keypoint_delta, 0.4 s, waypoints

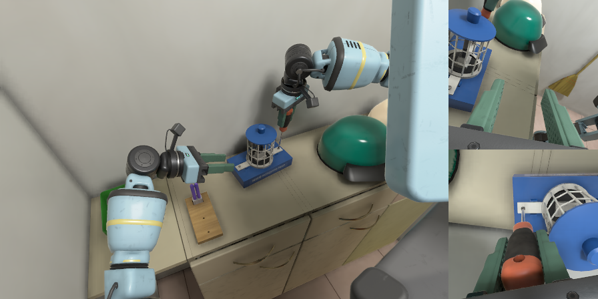R 170 498 624, -3 99 10, -76 4 -65, 31. L -26 472 425, 88 36 31, 41 -24 -88, 44. Base. Camera 690, -4 71 71, 100 6 0

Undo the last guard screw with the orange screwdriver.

R501496502473501480525499514 L500500500500499500500499500 B500500500
